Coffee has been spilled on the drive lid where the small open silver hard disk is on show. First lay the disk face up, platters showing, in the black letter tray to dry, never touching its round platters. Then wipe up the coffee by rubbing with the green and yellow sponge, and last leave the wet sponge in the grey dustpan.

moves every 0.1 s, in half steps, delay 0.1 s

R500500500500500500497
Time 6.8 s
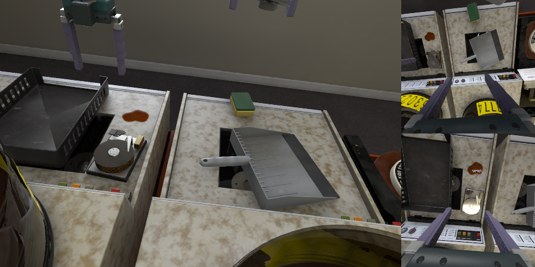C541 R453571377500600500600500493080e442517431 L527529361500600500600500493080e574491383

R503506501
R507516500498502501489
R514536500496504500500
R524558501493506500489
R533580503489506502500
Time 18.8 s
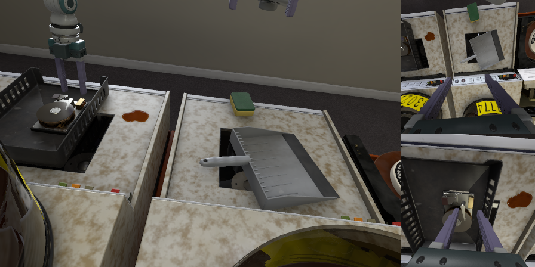C541 R420609412499599484600500490043e437503446 L527529361500600500600500493080e574491383

R514462496e500434439 Le498500501
R508466497e504454472
R502480499e502478499
R500494500500500500500e498500513
Re498510520
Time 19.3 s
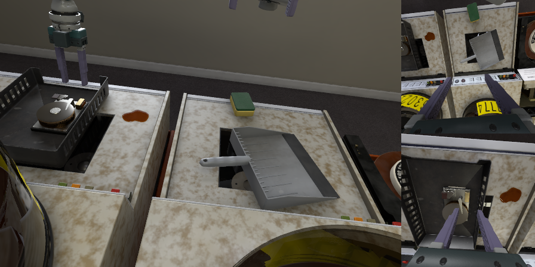C541 R422602411499599484600500490043e437493439 L527529361500600500600500493080e574491383

hold
Re501506516
hold
Re500506514 Le500500500
hold
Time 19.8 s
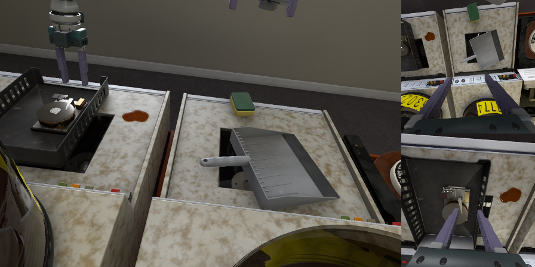C541 R422602411499599484600500490043e437494443 L527529361500600500600500493080e574491383

Re500506514 Le500498500
hold
R502500499
Re499506510
hold
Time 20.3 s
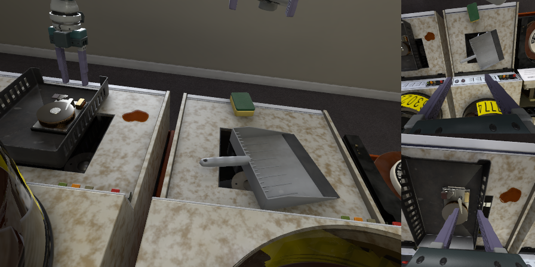C541 R422602412499599484600500490043e437495445 L527529361500600500600500493080e574490382

R501500497500500500503
R519500505500500500500e499498510
R544496506496498500500
R564496508493498500500
R568498512493498500500
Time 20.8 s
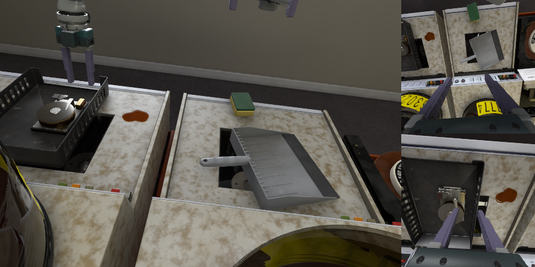C541 R430602413498598481600500491046e437493447 L527529361500600500600500493080e574491383

R569502509493498500500
R569504509494498499500
R570506511494498499504
R582508515493496500500
R600510518491496501509
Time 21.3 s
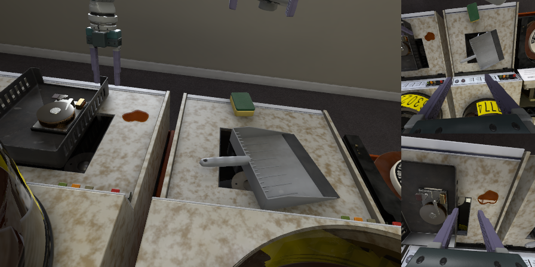C541 R447603415499597477600500494050e437494450 L527529361500600500600500493080e574490383

R612508518488496500500
R616508520488496500506
R614508521488496500500
R614510521487496498506
R612508522489496497500e523592462
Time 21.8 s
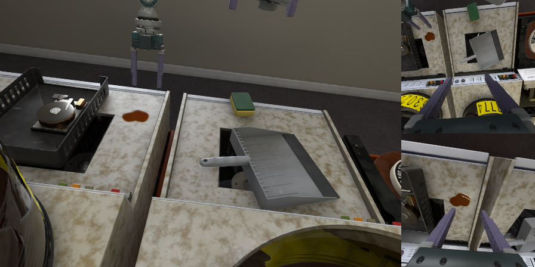C541 R476605420500595467600500497067e438508446 L527529361500600500600500493080e574490383

R614508524490496499506e536606463
R614508524489496502500
R615510530491496501505
R614510528490496499500
R611510528490496499500
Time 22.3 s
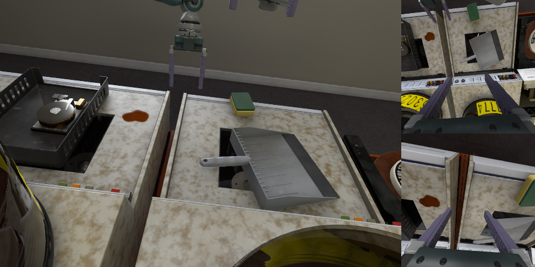C541 R504607427501591459600499501078e452536440 L527529361500600500600500493080e574490383

R612508529490496499500e602588512
R613508531491496501500e609574517
R615508530491494501500e614560524
R613508531490496499500e611546530
R605508529490496499500e603532530
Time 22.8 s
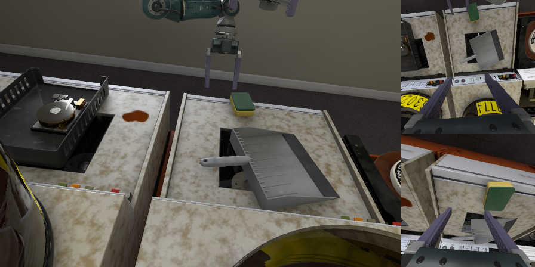C541 R533610434502587451600500504078e479554445 L527529361500600500600500493080e574490383

R594506526492496498500
R571504520494496499500
R545502512
R520502506
hold
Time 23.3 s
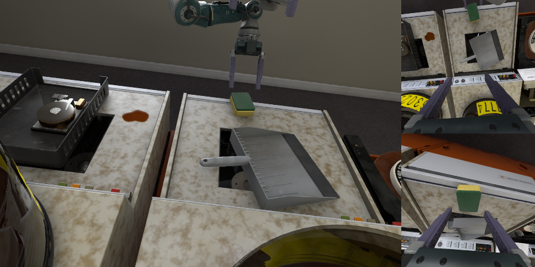C541 R548611438503585447600500506078e494556451 L527529361500600500600500493080e574490383

R501500502
hold
hold
hold
hold
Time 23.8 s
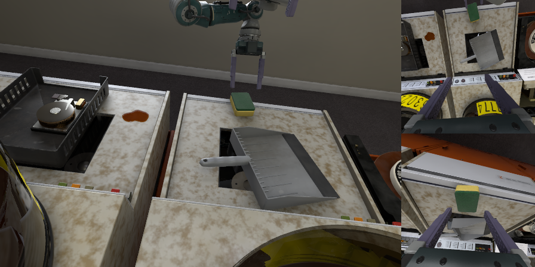C541 R548611438503585447600500506078e494556451 L527529361500600500600500493080e574490383

hold
R501500502
hold
hold
hold
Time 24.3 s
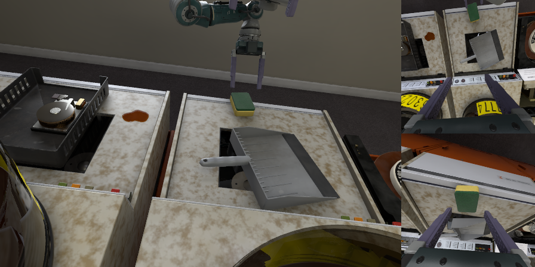C541 R549611438503585447600500506078e494556451 L527529361500600500600500493080e574490383

R499508498500498500500
R497520495500494500500
R494536487498490501500
R494546483498488501500
R495548480
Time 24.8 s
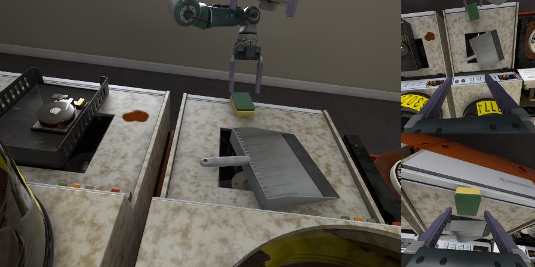C541 R548617436506584447599500512078e493556449 L527529361500600500600500493080e574490383

R497546480500496500469e502500480
R501534483
R503524486
R502512492
hold
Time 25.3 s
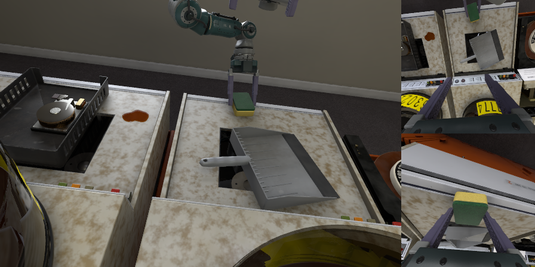C541 R548625432507584447599500514062e494556446 L527529361500600500600500493080e574490383

hold
hold
hold
hold
hold
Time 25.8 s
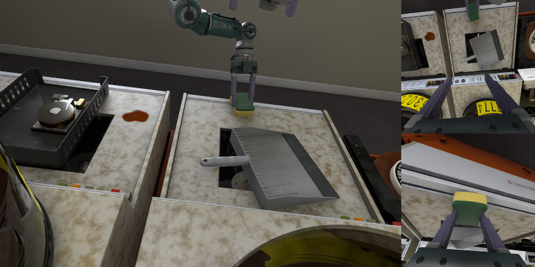C541 R548625432507584447599500514049e494556446 L527529361500600500600500493080e574490383

R497490499
R492478498
R480460494500500500497
R463448490
R435456482500504500500
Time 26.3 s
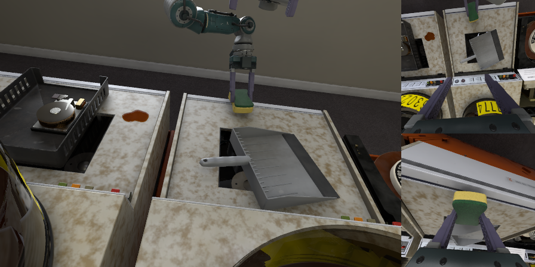C541 R544617431507585447599500514047e488556445 L527529361500600500600500493080e574490383

R410474476500508500500e418480478
R393490472498510501500e410470476
R389498470498510501500
R388500468498510501500
R388502468500510500500
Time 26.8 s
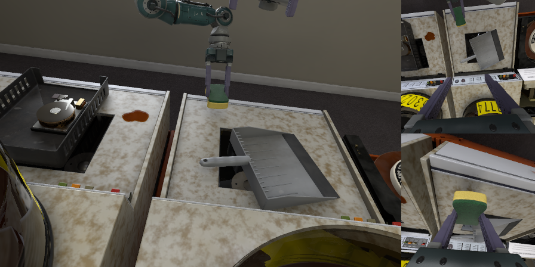C541 R516614424503585447600500506047e466547440 L527529361500600500600500493080e574490382

R389502470500508500500e420438488
R391502471498508501500e428434490
R389502472498510501500
R388504471500510500500
R389506470500510500500
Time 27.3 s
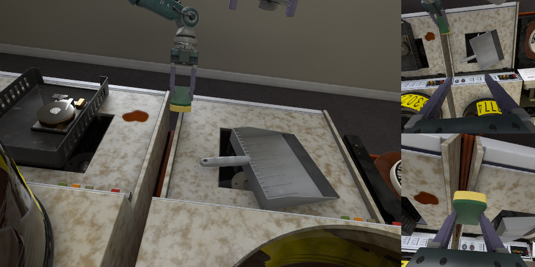C541 R490615418499585447600500499047e448530440 L527529361500600500600500493080e574490382

R392508470500510500500
R402508474501508502500
R417508481501506502500
R441506485498504501500
R464504492500504500500
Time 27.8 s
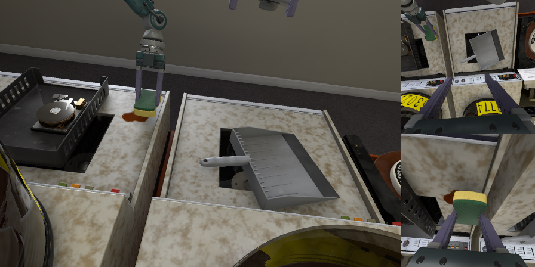C541 R468617412496585447600500493047e441519442 L527529361500600500600500493080e574490383

R483502496500502500500
hold
hold
R500500500
hold
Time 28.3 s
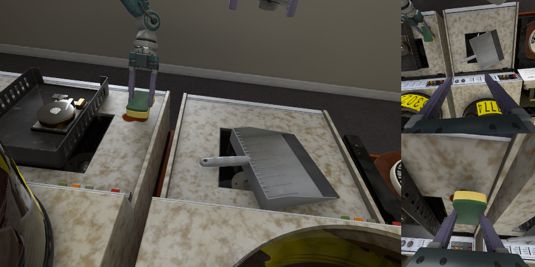C541 R466617411495585447600500492047e441518442 L527529361500600500600500493080e574490383

hold
R500508500
R500518500
R500530500
R500536500e514528484
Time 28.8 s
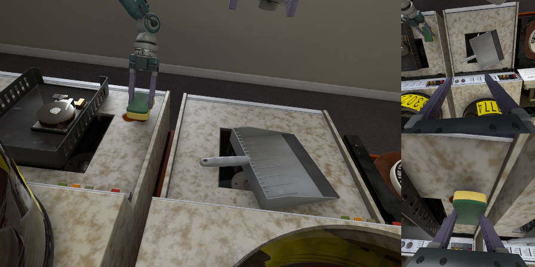C541 R466621411495585447600500492047e442521441 L527529361500600500600500493080e574490383

R502534499
R499526498
R488514503
R479506504
R470504505
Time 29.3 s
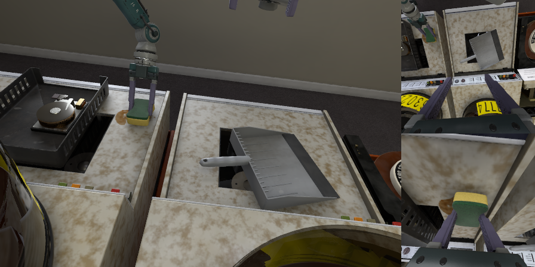C541 R464626411496584446600500492047e444524440 L527529361500600500600500493080e574490383

R467502504
R467502504
R467502504
R467502504
R464500503
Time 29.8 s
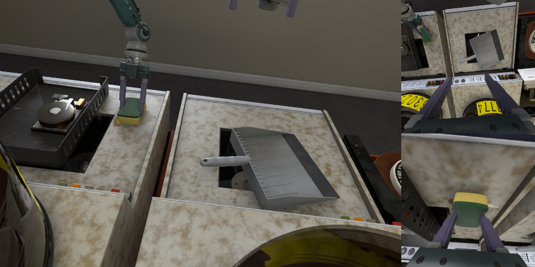C541 R457626412496584447600500492047e443522441 L527529361500600500600500493080e574490383

R466500502
R467502504
R469502503
R473502502
R499500498
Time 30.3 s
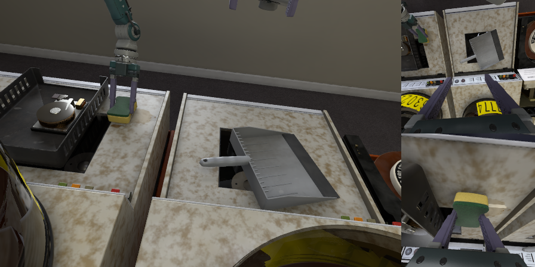C541 R450626412496584447600500492047e442520442 L527529361500600500600500493080e574490383

R528500492
R551502487
R560502486
R560502486
R549500488
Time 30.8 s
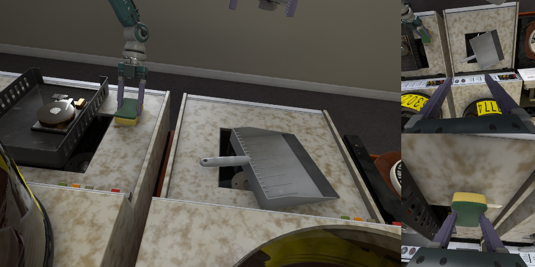C541 R460626410495584447600501491047e443523441 L527529361500600500600500493080e574490383

R499486498e493486497
R444472511e480456510
R408474519
R409492521
R444516516
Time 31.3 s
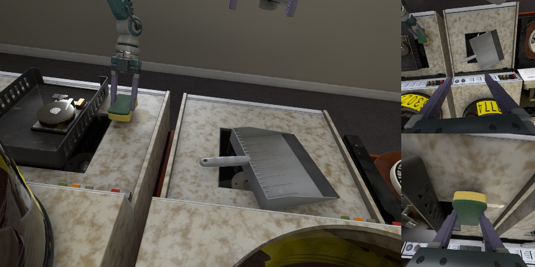C541 R446622413495585447600500492047e441516443 L527529361500600500600500493080e574490382

R482528509
R526524505
R554510504
R574504506
R578502504
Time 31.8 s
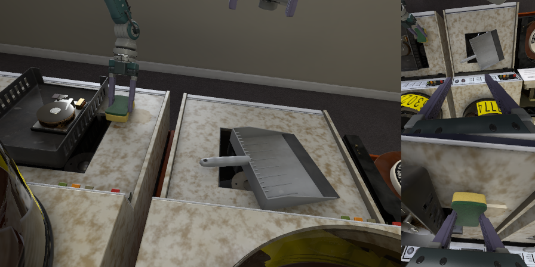C541 R455625414495584447600501492047e442521442 L527529361500600500600500493080e574490382

R572490502
R559472501
R539446499
R525430491
R540436477
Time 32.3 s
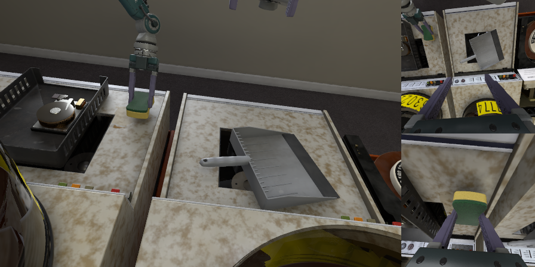C541 R466616414495585447600500491047e441517443 L527529361500600500600500493080e574490382

R566452462e499498484
R589468450e512528467
R596476445e524546455
R593480449e531550451
R586482453500498500500
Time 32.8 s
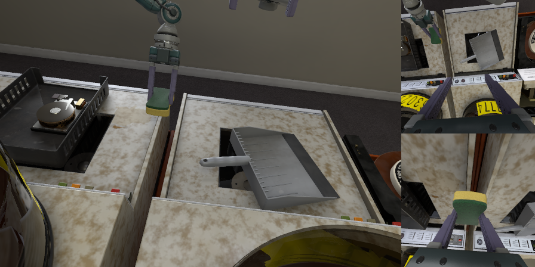C541 R488607401495585447600500492047e444524435 L527529361500600500600500493080e574490383

R565486464
R542492476
R519496488
R509498495499500498500
R502500499
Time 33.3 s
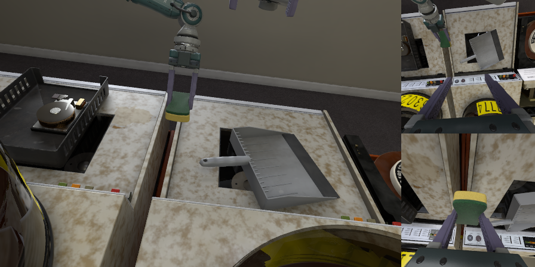C541 R496605396496585447600500492047e449529430 L527529361500600500600500493080e574490383

hold
hold
R488502500
R475504501
R452508502
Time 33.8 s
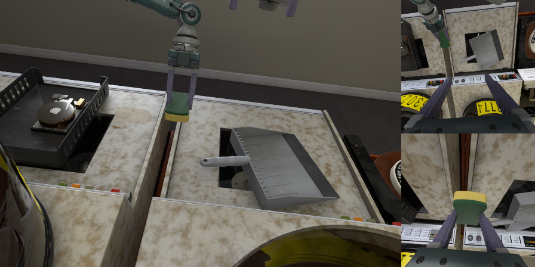C541 R493606397496585447600500492047e448528431 L527529361500600500600500493080e574490383

R431512503
R408518503
R394520504
R385520505
R385520505
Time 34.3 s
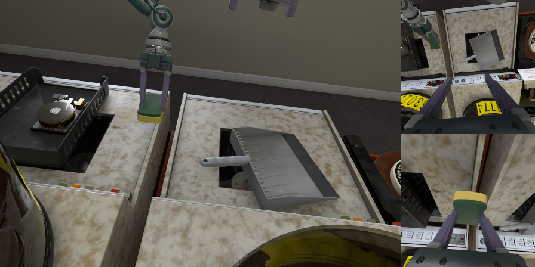C541 R471610397496584447600500492047e440516439 L527529361500600500600500493080e574490383

R399524504
R418528504
R443538503
R466548502501502502500
R486550500e514538482
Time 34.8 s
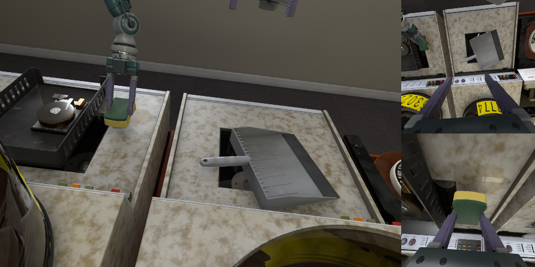C541 R453619398496585447600500492047e440515441 L527529361500600500600500493080e574490383

R493542500e514534482
R489528502
R483518506
R473510510
R471506511
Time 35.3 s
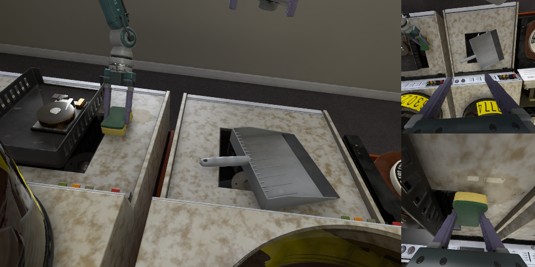C541 R448625399496585447600500492047e442520439 L527529361500600500600500493080e574490383

R490502506
R515500498
R536496490
R544488487
R534462491
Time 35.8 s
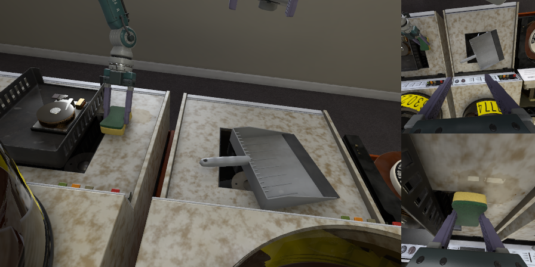C541 R454624398495585447600500492047e442520439 L527529361500600500600500493080e574490383

R520436497
R529430498
R557442497
R588460497
R607474497
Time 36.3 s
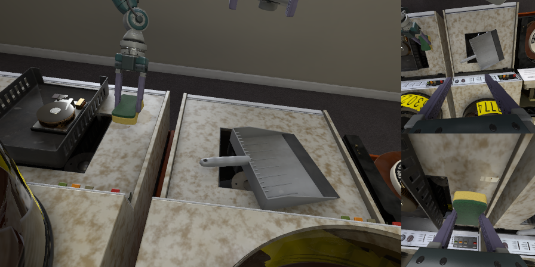C541 R464610397495585447600501491047e439513441 L527529361500600500600500493080e574490383

R618480497e522548463
R616482497e529556456
R604484497e533556458
R586488498e536552466
R560492498
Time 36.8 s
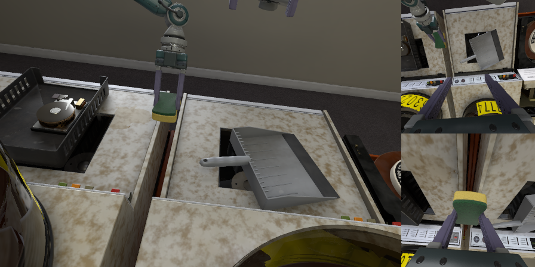C541 R491606397495585447600500492047e447526431 L527529361500600500600500493080e574490383

R537496498499498498497
R517498501
R507498500
hold
hold
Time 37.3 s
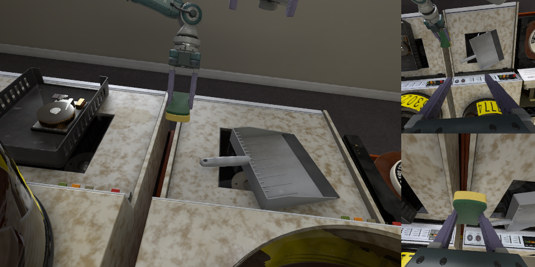C541 R496605397496585447600500492046e449529430 L527529361500600500600500493080e574490383

hold
hold
hold
R510500496
R521500492
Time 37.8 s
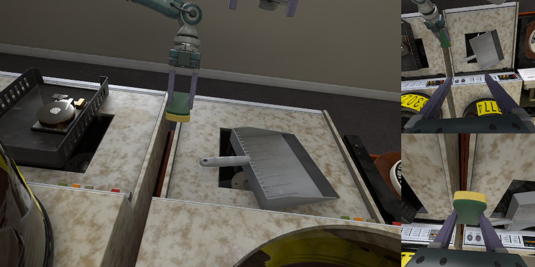C541 R497605396496585447600500492046e449529429 L527529361500600500600500493080e574490382

R542500481
R561498474
R582498466e565544453
R593498461e579544446
R600496457
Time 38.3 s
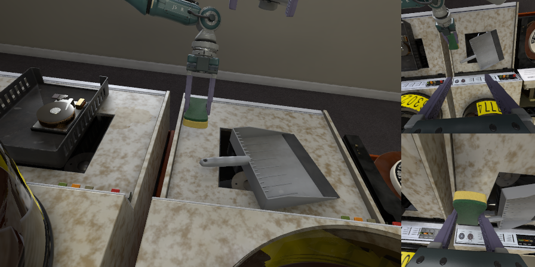C541 R513605389496585447600500492046e462538420 L527529361500600500600500493080e574490383

R605496456
R605496456500498500500
R603498457
R602496456e598508468
R601498458e600500471
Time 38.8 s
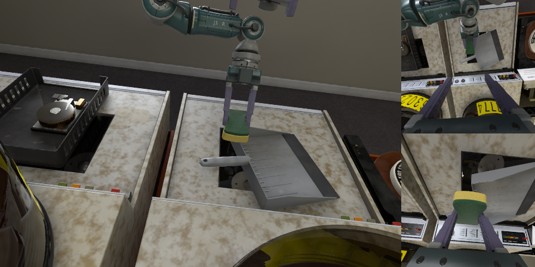C541 R541604377496585447600501493046e486545411 L527529361500600500600500493080e574490383

R597502459
R590510463
R571528470
R548546479
R528560488
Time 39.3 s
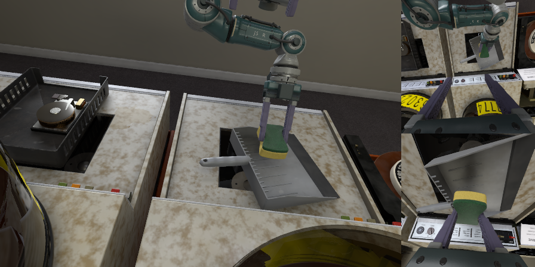C541 R559611369496585447600501493046e508544410 L527529361500600500600500493080e574490383

R515564493
R506554499
R503540501
R500528500
R498520501
